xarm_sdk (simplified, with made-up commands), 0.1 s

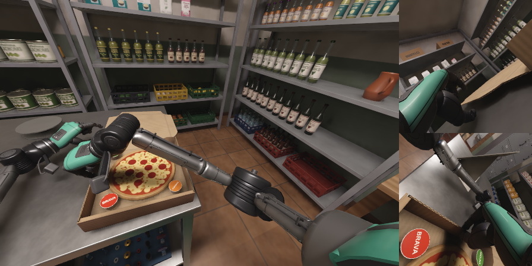R 499 155 913, 30 8 -95, 16 98 14, 0, tips 15 40 124, 17 51 125, 7 43 71, -10 40 63, -21 39 57. L 757 207 892, 62 -54 -56, -34 46 -82, 30, tips 15 -16 124, 15 -77 126, 6 -44 74, -10 -41 66, -21 -39 60. Base. Head -20 25. Camera 171 -31 1255, 76 -31 -58, -34 -94 6
right.set_servo_cartesian([498.5, 154.8, 912.7, 171.9, 16.2, 168.6])
right.set_gripper_position(0)
right.move_thumb(15.0, 40.2, 123.7)
right.move_index(17.0, 51.0, 125.3)
right.move_middle(6.7, 43.5, 70.7)
right.move_ring(-9.8, 40.1, 62.9)
right.move_little(-20.9, 38.8, 56.9)
left.set_servo_cartesian([756.8, 207.4, 891.9, -124.5, 5.9, -135.0])
left.set_gripper_position(263)
left.move_thumb(14.9, -15.9, 124.4)
left.move_index(15.1, -77.5, 125.7)
left.move_middle(6.5, -43.7, 73.9)
left.move_ring(-9.7, -40.6, 66.0)
left.move_little(-21.0, -38.8, 59.6)
base.move(0.0, 0.0, 0.0)
head.move(-20.0, 25.1)

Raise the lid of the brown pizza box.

right.set_servo_cartesian([498.7, 153.4, 923.3, 169.8, 15.7, 167.6])
right.set_gripper_position(2)
right.move_thumb(20.9, 77.3, 101.9)
right.move_index(24.7, 13.5, 99.7)
right.move_middle(6.7, 43.5, 68.5)
right.move_ring(-9.9, 40.2, 60.7)
right.move_little(-20.1, 39.8, 54.4)
left.set_servo_cartesian([757.6, 199.8, 891.3, -124.5, 5.9, -135.0])
left.set_gripper_position(266)
left.move_thumb(15.6, -15.4, 124.3)
left.move_index(15.2, -77.6, 125.7)
left.move_middle(6.5, -43.8, 73.4)
left.move_little(-20.7, -38.7, 59.5)
base.move(0.1, -0.2, 0.0)
